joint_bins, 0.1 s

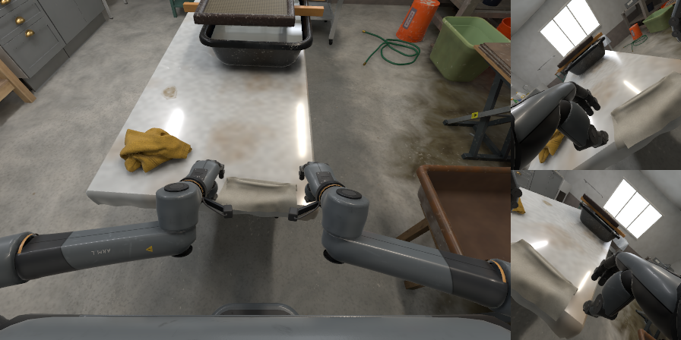R joints 11 61 -60 133 -15 -67 83, 452 -141 845, 25 0 -97, 97 3 25, 43, tips 17 17 124, 26 76 125, 6 76 124, -15 76 121. L joints 24 62 -71 131 -11 -66 88, 458 110 843, 23 -3 -97, -97 10 -23, 42, tips 17 -17 123, 26 -76 124, 6 -76 124, -15 -76 121. Torso joints 651. Base. Head 0 55. Camera 122 0 1395, 57 0 -82, 0 -100 0

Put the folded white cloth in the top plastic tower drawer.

128 129 128 129 128 128 128 114 128 128 128 128 128 128 128 128 128 128 128 128 127 127 127 128 125 127 128 113 128 128 128 128 128 128 128 128 128 128 128 128 128 128 128 128 128 128
